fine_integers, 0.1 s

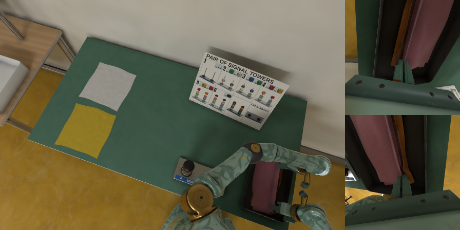R 425 35 851, -26 25 -93, 68 -64 -36, 3. L 569 181 850, -27 26 -93, -66 65 37, 2. Base. Camera 15 279 2005, 15 32 -94, 90 -45 0
42480,3522,85067,-25706,-11014,2073,258,56855,18070,85008,11445,-27137,-5252,234,0,0,0

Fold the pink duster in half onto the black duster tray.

42496,3436,85211,-25701,-11009,2094,1758,56917,18076,85242,11554,-27068,-5242,1234,13,-20,-1
